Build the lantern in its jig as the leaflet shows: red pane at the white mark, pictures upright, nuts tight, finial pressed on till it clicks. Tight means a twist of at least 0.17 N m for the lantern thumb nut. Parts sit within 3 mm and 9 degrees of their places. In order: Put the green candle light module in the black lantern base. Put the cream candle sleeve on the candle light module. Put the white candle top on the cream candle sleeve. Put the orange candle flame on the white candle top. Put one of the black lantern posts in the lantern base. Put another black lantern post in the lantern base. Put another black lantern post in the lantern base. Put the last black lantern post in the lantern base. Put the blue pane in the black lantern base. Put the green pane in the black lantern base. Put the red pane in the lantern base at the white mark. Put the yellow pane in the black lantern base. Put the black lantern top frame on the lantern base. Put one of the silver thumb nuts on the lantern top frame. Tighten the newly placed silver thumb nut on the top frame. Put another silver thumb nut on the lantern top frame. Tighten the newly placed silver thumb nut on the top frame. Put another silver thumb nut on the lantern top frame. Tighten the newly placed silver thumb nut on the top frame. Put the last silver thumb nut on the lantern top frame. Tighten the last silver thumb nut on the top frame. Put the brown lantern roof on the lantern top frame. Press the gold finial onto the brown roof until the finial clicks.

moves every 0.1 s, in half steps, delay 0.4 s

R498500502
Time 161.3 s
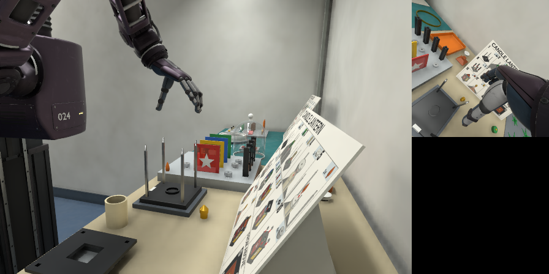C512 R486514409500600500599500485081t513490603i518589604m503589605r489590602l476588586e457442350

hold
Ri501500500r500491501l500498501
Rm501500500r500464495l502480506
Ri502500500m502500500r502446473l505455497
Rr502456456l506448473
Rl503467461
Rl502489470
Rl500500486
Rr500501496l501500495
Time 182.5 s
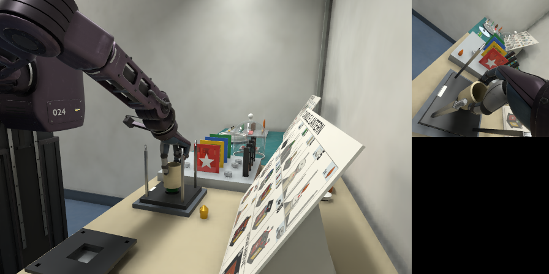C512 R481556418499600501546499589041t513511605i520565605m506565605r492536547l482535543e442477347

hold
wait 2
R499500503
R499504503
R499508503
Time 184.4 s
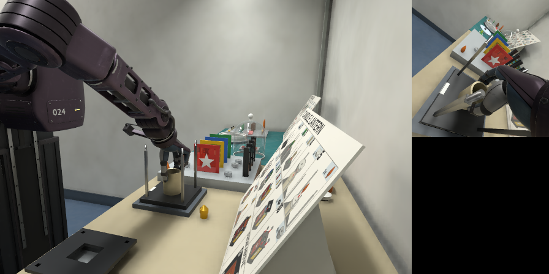C512 R480560418499600501546499589046t512509604i520567606m506567605r492536547l482535543e443481347

R499474503
R498446501r500500502l500500501
R497416492498506501500
R495402480498512501500e461438479
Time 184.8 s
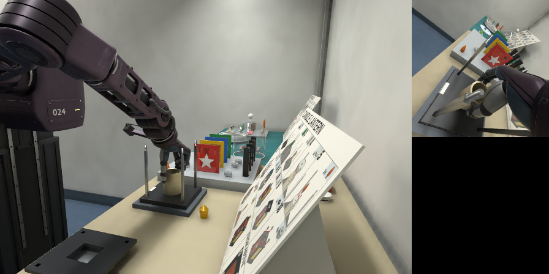C512 R481560418499600501546499589059t512503605i520575606m506575605r492534552l482533547e443481347

R493404460500524500500r500500501l500500501e442432467
R488418441500534500500l500500501
R487434424498540501500l500500501
R485448420498542501500l501500502
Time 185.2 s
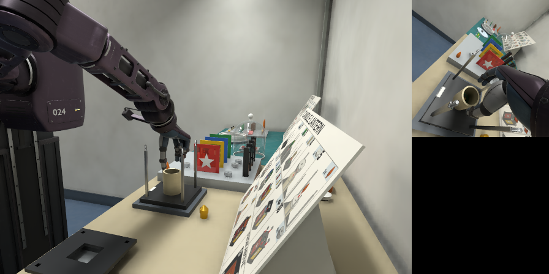C512 R480548416499600501548500588059t512504605i520575606m506575605r492534554l482533548e441476345

R485454420498544501500l501500501e422490453
R487456420498544501500
R489456419498544501500
R488456422498542501500e429506465
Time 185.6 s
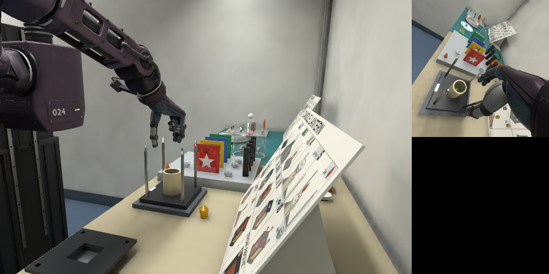C512 R478532404500600501567500574059t512504605i520575606m506575605r492534555l482533549e428464338

R488456422498542501500e431516466
R488460422498542501500
R488476422498544501500
R489496430498540501500
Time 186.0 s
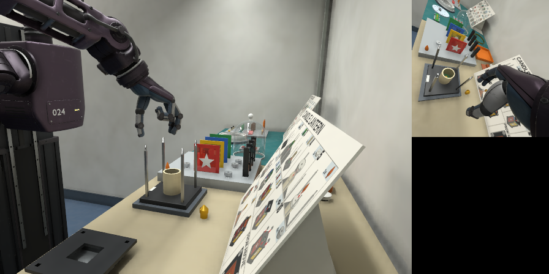C512 R476523387500600501586500550059t512504605i520575606m506575605r492534555l482533550e412462329

R493520454498526501500
R497536478498512501500e494532487
R501530496
hold
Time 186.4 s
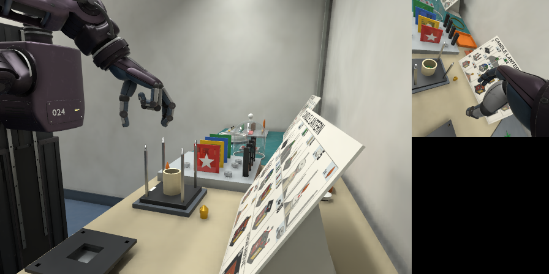C512 R473517371500600501597500522059t512504605i520575606m506575605r492534555l482533550e399465324

hold
R499500503
hold
B501501503
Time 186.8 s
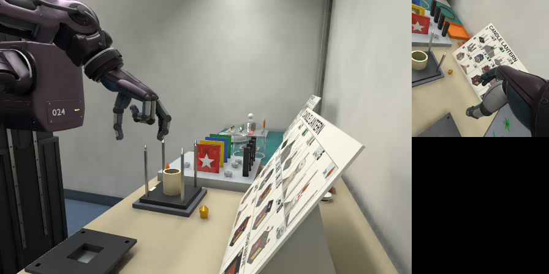C512 R472522366500600500599500514059t512504605i520575606m506575605r492534555l482533550e396470321

B503505510
B507511522
B510517534
B513523546
B515528556
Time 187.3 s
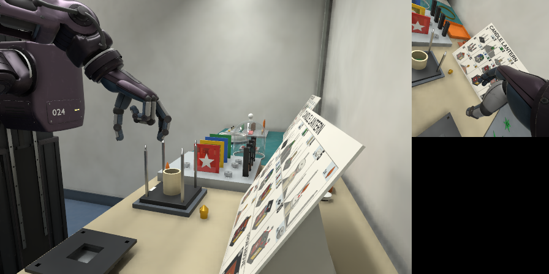C512 R472522366500600500599500514059t512504605i520575606m506575605r492534555l482533550e397470322

B518532564
B520535571
B521539577
B521541580
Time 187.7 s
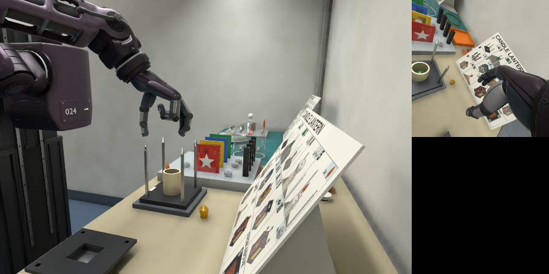C512 R484522380500600500597500523059t512504605i520575606m506575605r492534555l482533550e413470329

B522542582
B522542583
B521541581
B520539578
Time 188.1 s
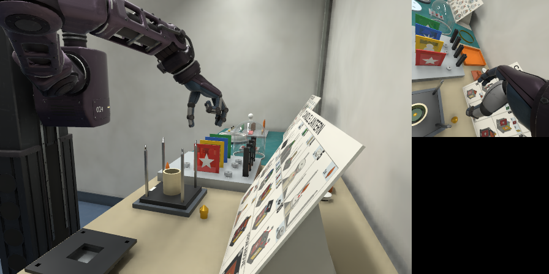C512 R505522413500600500591500542059t512504605i520575606m506575605r492534555l482533550e445470349

B519535570
B518531563
B516528556
B512522545
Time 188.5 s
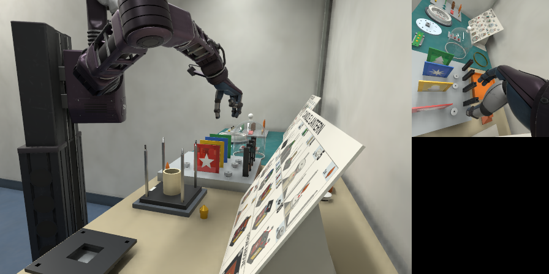C512 R521522458500600500578500562059t512504605i520575606m506575605r492534555l482533550e477470381

B509517533
B506511522
R496498498 B503505510
hold
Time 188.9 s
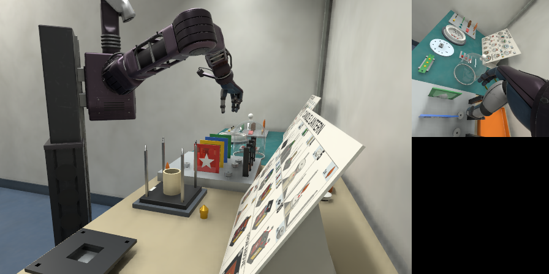C512 R525522495500600500565500576059t512504605i520575606m506575605r492534555l482533550e497471411

hold
hold
hold
R506486492500508500500
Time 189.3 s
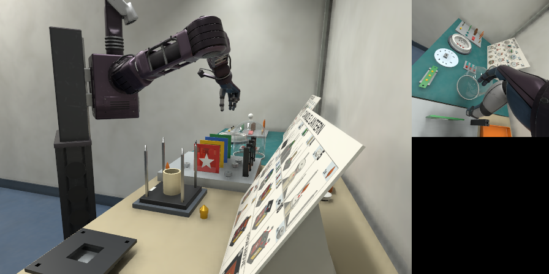C512 R525522509500600500560500580059t512504605i520575606m506575605r492534555l482533550e502471423

R519478476500518500500
R534494454500530500500
R543520439500540500500
R552538430500548500500
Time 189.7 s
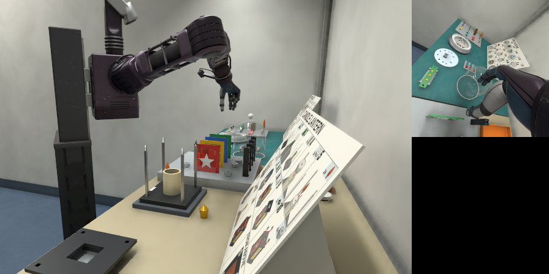C512 R525522509500600500560500580059t512504605i520575606m506575605r492534555l482533550e502470423

R557544423498552499500
R558544422498552499500
R556544423498552499500
R556544423498552499500
